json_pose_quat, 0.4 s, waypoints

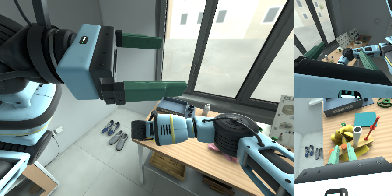R 615 -39 103, 67 -34 -66, -45 -89 -1, 25. L 358 -25 533, 20 -98 -7, -91 -16 -38, 110. Base. Camera 190 0 565, 86 0 -52, 0 -100 0
{"right": {"position": [0.615, -0.039, 0.103], "rotation": [0.093, 0.886, -0.213, 0.401], "gripper": 0.025}, "left": {"position": [0.358, -0.025, 0.533], "rotation": [0.319, 0.466, -0.563, 0.603], "gripper": 0.110}, "base": [0.000, 0.000, 0.000]}

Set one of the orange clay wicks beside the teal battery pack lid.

{"right": {"position": [0.615, -0.039, 0.099], "gripper": 0.040}}
